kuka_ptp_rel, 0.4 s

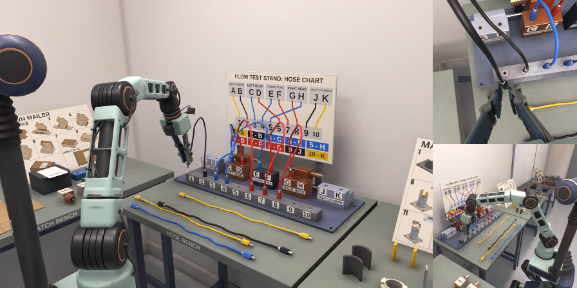R joints -38 26 -11 75 -3 64 24, 574 277 121, 29 1 -96, 10 -99 2, 14. Torso joints 138. Base. Camera -341 -709 572, 71 64 -29, 66 -75 -4

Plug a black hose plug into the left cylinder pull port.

PTP_REL {A1 -8.20, A2 9.41, A3 -10.81, A4 -6.13, A5 -12.72, A6 -11.75, A7 25.39}
GRIP(0.0)
